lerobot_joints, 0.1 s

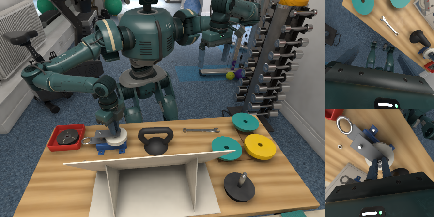R joints 47 74 -50 125 -100 94 -167, 356 -320 88, 1 1 -100, -54 84 0, 13. L joints 110 31 -81 101 -68 106 -106, 404 103 311, 0 0 -100, 0 -100 0, 110. Torso joints 378. Base. Camera 935 -423 655, -68 38 -63, 49 87 0
{"right_j1.pos": 47.3, "right_j2.pos": 74.3, "right_j3.pos": -50.1, "right_j4.pos": 124.6, "right_j5.pos": -99.8, "right_j6.pos": 93.9, "right_j7.pos": -166.6, "right_grip.pos": 12, "left_j1.pos": 110.4, "left_j2.pos": 31.4, "left_j3.pos": -80.7, "left_j4.pos": 100.9, "left_j5.pos": -68.4, "left_j6.pos": 105.6, "left_j7.pos": -106.0, "left_grip.pos": 100, "t1.pos": 377.8, "forward.pos": 0.0, "left.pos": 0.0, "turn_left.pos": 0.0}

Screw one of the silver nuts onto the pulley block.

{"right_j1.pos": 47.3, "right_j2.pos": 74.3, "right_j3.pos": -50.1, "right_j4.pos": 124.6, "right_j5.pos": -99.7, "right_j6.pos": 93.9, "right_j7.pos": -166.5, "right_grip.pos": 0, "left_j1.pos": 110.4, "left_j2.pos": 31.5, "left_j3.pos": -80.7, "left_j4.pos": 101.0, "left_j5.pos": -68.4, "left_j6.pos": 105.6, "left_j7.pos": -106.0, "left_grip.pos": 100, "t1.pos": 377.8, "forward.pos": -0.1, "left.pos": 0.1, "turn_left.pos": 0.0}
